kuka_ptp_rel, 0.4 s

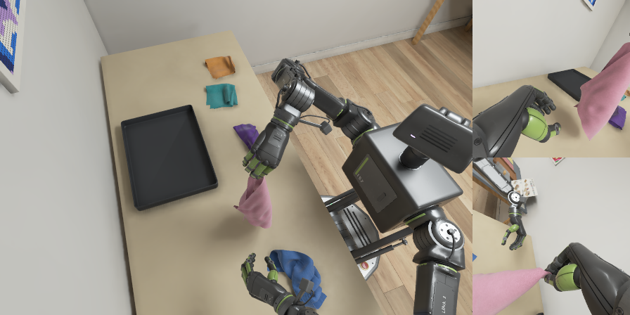R joints 122 36 -74 94 93 -72 8, 497 -68 1165, 43 2 -90, 55 79 28, 0, tips 13 39 125, 20 50 126, 4 49 125, -13 47 122, -27 49 110. L joints 93 51 -85 86 134 -47 12, 541 106 966, -29 -74 -61, -91 41 -8, 26, tips 15 -26 125, 21 -67 125, 4 -67 125, -12 -68 121, -28 -70 110. Torso joints 257. Base. Camera 669 256 1835, -17 -49 -85, -95 32 0

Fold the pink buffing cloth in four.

R: PTP_REL {A1 -4.61, A2 1.49, A3 5.56, A4 -2.56, A5 9.80, A6 0.25, A7 -16.14}
R: GRIP(0.3)
L: PTP_REL {A1 -1.22, A2 -4.07, A3 2.36, A4 -6.34, A5 2.74, A6 -6.76, A7 -5.92}
L: GRIP(26.2)
